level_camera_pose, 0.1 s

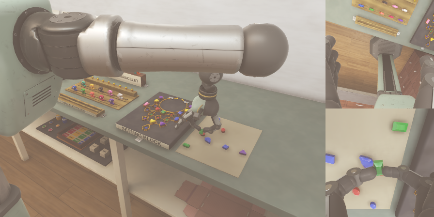R 135 541 717, -5 100 3, -91 -6 40, 7, tips 0 -14 129, 23 89 139, 0 11 131, -23 89 139. L -374 94 1039, 0 100 0, 94 0 -33, 126, tips 0 76 145, 23 -74 147, 0 -74 147, -23 -74 147. Base. Camera 589, -1 53 85, 100 1 0
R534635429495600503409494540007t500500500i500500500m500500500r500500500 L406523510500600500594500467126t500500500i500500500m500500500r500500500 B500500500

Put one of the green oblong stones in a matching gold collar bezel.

R524634437495600503410494544000t500503498m500497498 L406524510500600500594500467126
